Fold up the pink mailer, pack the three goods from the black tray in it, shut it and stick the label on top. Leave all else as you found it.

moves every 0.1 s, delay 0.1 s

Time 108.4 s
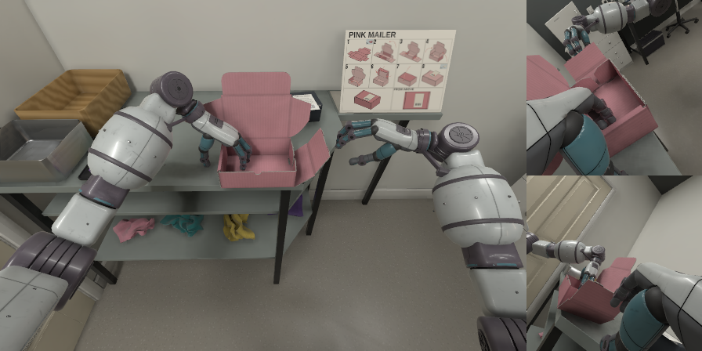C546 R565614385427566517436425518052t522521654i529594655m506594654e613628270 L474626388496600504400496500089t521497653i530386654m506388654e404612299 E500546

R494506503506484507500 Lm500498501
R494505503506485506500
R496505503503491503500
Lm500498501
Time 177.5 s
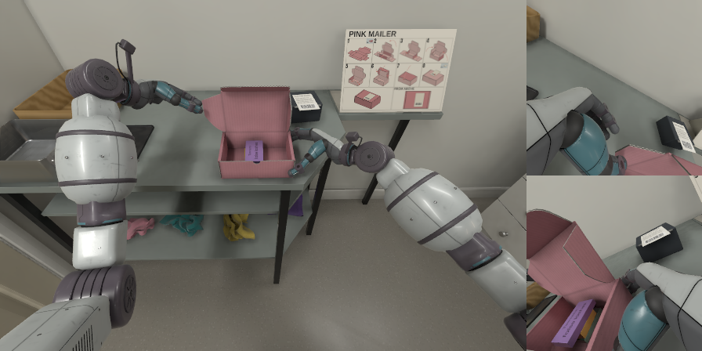C546 R523625395411545498497498600119t522474645i530639647m507635653e627618269 L453592412584552511530470410039t522472653i530412655m506412655e423627291 E500546

L520502481
L518503476503499500500e498517478
L509504475508498500500e486520468
L506505474509497500500e491521466
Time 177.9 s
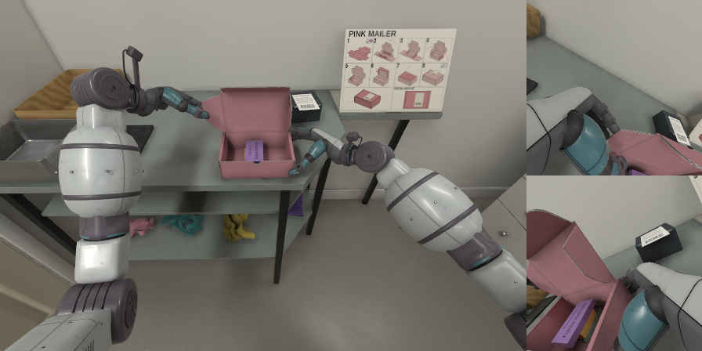C546 R523625395411545498497498600119t521474645i530639647m507635653e626618269 L460593403584552515533475409040t522472653i530412655m506411655e421634282 E500546

L509506475507497499500
L517506478507497499500m500501499
L523507482509497500500e503518470
L528506488512498500500e497515470
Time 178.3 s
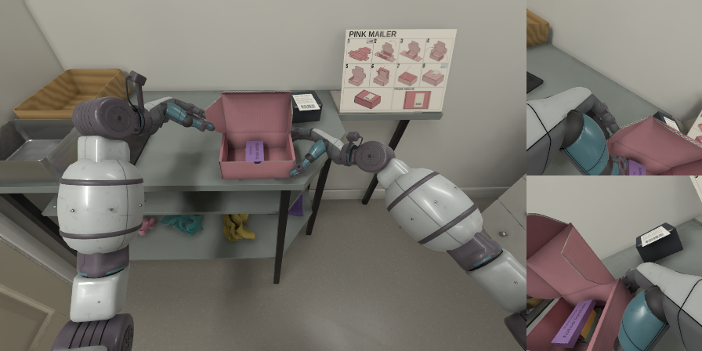C546 R523625395411545498497498600119t521474645i530639647m506635653e626618269 L465595393582550527538486409040t522472653i530411655m506412654e422643269 E500546

L530506493515498500500e505515471
L528507497516495501500i500502500e506514471
L525507500516492501500e510514471
L523505502516490500500e514513475
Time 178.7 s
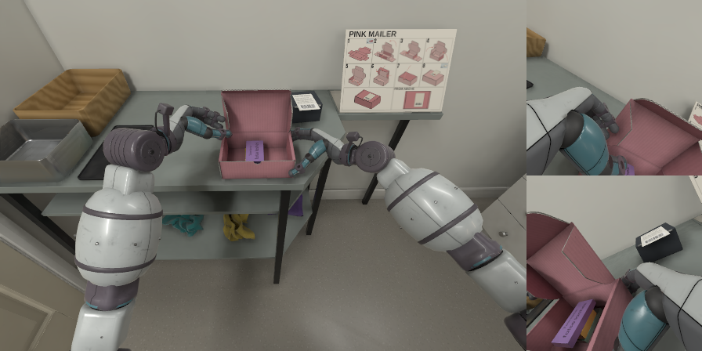C546 R524625395411545498497498600119t521474645i530639647m506635653e627618269 L476597392579544544545508411040t522472653i530411655m506412654e425649256 E500546

L522504505515489499500i500502500e518512479
L522504510513487499500e531510486
L523503515510485499500e547509492
L522502519507483499500e557505499
